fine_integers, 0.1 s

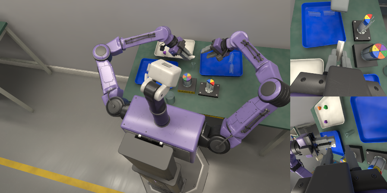R 522 -64 179, 0 71 -71, 0 -71 -71, 34. L 513 33 123, -1 -67 -74, -100 6 -4, 15. Base. Camera -252 -227 1257, 35 31 -88, 37 -91 -17
52204,-6389,17917,-23548,-37,-58,3392,51250,3260,12337,17283,-18699,7068,1476,0,0,0

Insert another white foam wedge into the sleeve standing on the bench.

52118,-2212,16301,-23534,-31,-65,3392,52004,2275,12676,17593,-17599,7324,1156,0,0,-3
